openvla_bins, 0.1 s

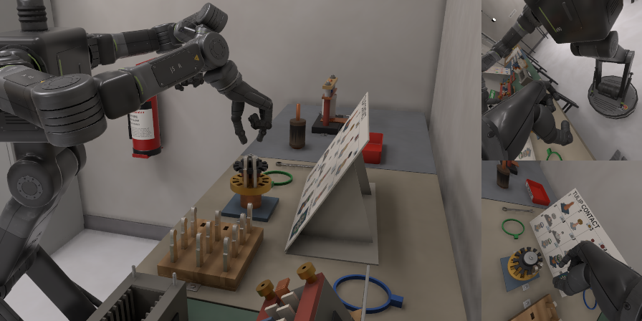R 25 -53 1023, 2 93 36, 92 -15 35, 12, tips 15 28 124, 16 66 126, 6 44 74, -10 40 66, -21 39 60. L -151 -205 1329, 1 94 35, 55 -30 78, 30, tips 16 -16 107, 16 -78 108, 6 -43 74, -10 -40 66, -21 -39 59. Base. Camera 1430, -1 -93 -36

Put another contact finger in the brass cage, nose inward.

127 134 123 129 159 140 32 128 128 128 128 128 128 128 128 128 128 128 128 128 128 128 128 128 128 128 128 128 79 128 128 128 128 128 128 128 128 128 128 128 128 128 128 128 128 128 128
